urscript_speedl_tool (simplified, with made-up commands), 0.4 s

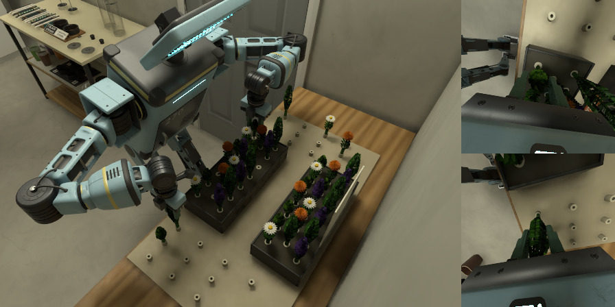R -197 877 530, -1 100 1, 80 1 -60, 33. L 89 860 917, 0 100 1, 80 0 -61, 41. Base. Camera 1014, -1 75 67, 100 1 0

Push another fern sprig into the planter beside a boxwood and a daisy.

right: speedl(in_tool([0.001, 0.000, -0.015, 0.00, 0.00, 0.00]), a=5)
right: rq_move(186)
left: speedl(in_tool([0.000, 0.001, 0.015, 0.00, 0.00, 0.00]), a=5)
left: rq_move(168)
set_base([0.000, 0.000, 0.000])
